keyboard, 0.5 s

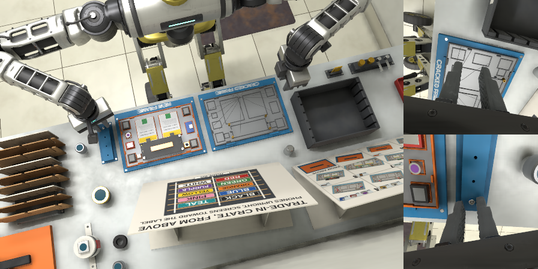R -332 964 323, 0 100 0, -86 0 -51, 17. L 225 878 426, 0 100 0, 24 0 -97, 25. Base. Camera 989, -2 96 29, 100 2 0

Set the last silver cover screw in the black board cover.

R> f3
